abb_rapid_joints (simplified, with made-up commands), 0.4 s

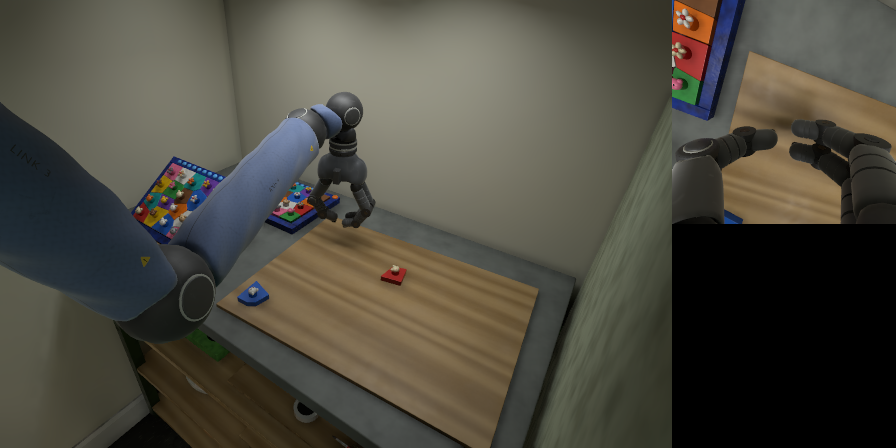R joints 19 15 4 84 43 -109 43, 760 -510 64, 0 0 -100, -6 -100 0, 14, tips 0 -19 158, 15 17 160, -15 18 160. Torso joints 925. Base. Camera -21 -671 563, 82 18 -54, 23 -97 2
MoveAbsJ [19.1,15.4,4.4,83.9,42.8,-109.4,43.0], v10, fine, tool0;
g_MoveTo 14.1;
Set_thumb [0.0,-19.1,158.3];
Set_index [15.2,17.5,159.8];
Set_middle [-15.2,17.6,159.7];
Set_torso [924.7];
Set_base [0.0,0.0,0.0];

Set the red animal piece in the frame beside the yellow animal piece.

MoveAbsJ [13.8,15.4,17.3,88.7,31.7,-108.8,18.6], v300, fine, tool0;
g_MoveTo 14.7;
Set_thumb [0.0,-19.2,158.3];
Set_index [15.2,17.8,159.3];
Set_middle [-15.2,17.4,159.6];
Set_base [-0.1,0.0,0.0];
